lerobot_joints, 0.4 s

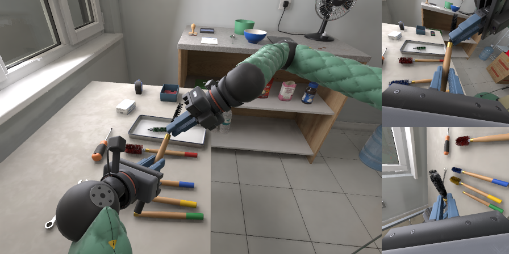R joints 92 48 -83 122 -130 71 -41, 797 -111 249, 75 21 -63, -52 -41 -75, 11. L joints 69 33 -63 91 -54 61 -57, 821 -34 199, -17 -91 -37, -98 19 0, 16. Torso joints 503. Camera 680 308 577, 14 -79 -59, -98 -20 4
{"right_j1.pos": 91.6, "right_j2.pos": 48.1, "right_j3.pos": -83.0, "right_j4.pos": 121.8, "right_j5.pos": -129.8, "right_j6.pos": 70.6, "right_j7.pos": -40.5, "right_grip.pos": 10, "left_j1.pos": 69.5, "left_j2.pos": 33.3, "left_j3.pos": -62.7, "left_j4.pos": 91.1, "left_j5.pos": -53.8, "left_j6.pos": 60.9, "left_j7.pos": -57.4, "left_grip.pos": 15, "t1.pos": 502.9}

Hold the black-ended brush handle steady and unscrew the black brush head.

{"right_j1.pos": 88.6, "right_j2.pos": 51.6, "right_j3.pos": -83.6, "right_j4.pos": 125.1, "right_j5.pos": -142.5, "right_j6.pos": 60.7, "right_j7.pos": -45.5, "right_grip.pos": 0, "left_j1.pos": 69.4, "left_j2.pos": 33.2, "left_j3.pos": -62.5, "left_j4.pos": 91.0, "left_j5.pos": -53.6, "left_j6.pos": 60.9, "left_j7.pos": -57.5, "left_grip.pos": 0, "t1.pos": 503.0}
